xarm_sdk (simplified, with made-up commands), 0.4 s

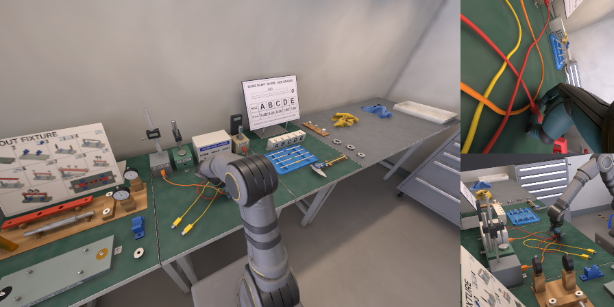R 388 -81 0, -42 -6 -91, 15 -99 0, 3, tips 15 27 90, 15 49 91, 6 36 55. Base. Camera 17 123 595, 71 -33 -63, -42 -91 0
arm.set_servo_cartesian([387.8, -80.5, -0.3, 179.9, 25.2, 8.3])
arm.set_gripper_position(36)
arm.move_thumb(14.6, 26.9, 90.1)
arm.move_index(15.3, 49.2, 90.9)
arm.move_middle(5.7, 36.5, 55.4)
base.move(0.0, 0.0, 0.0)

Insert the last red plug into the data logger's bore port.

arm.set_servo_cartesian([388.2, -81.4, 33.0, 179.9, 25.2, 8.3])
arm.set_gripper_position(0)
arm.move_thumb(14.8, 30.1, 88.7)
arm.move_index(15.3, 46.4, 89.7)
arm.move_middle(5.7, 36.5, 55.3)
base.move(-0.1, 0.1, 0.0)
